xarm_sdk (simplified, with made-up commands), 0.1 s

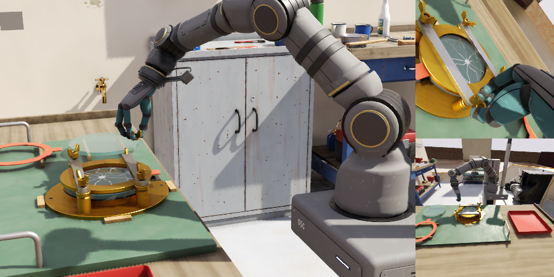R 429 -364 115, 0 0 -100, 95 31 0, 9, tips 12 28 104, 18 48 106, 4 51 105. Base. Camera 636 885 476, -27 -92 -29, -96 29 -1
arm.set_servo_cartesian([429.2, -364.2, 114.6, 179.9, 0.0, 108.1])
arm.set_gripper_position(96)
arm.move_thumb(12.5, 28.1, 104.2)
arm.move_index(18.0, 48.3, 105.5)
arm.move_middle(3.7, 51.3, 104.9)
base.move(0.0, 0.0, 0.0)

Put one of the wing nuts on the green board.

arm.set_servo_cartesian([413.5, -370.8, 112.5, 180.0, 0.0, 95.3])
arm.set_gripper_position(0)
arm.move_thumb(14.5, 42.8, 99.3)
arm.move_index(16.9, 37.9, 101.6)
arm.move_middle(3.3, 47.0, 103.1)
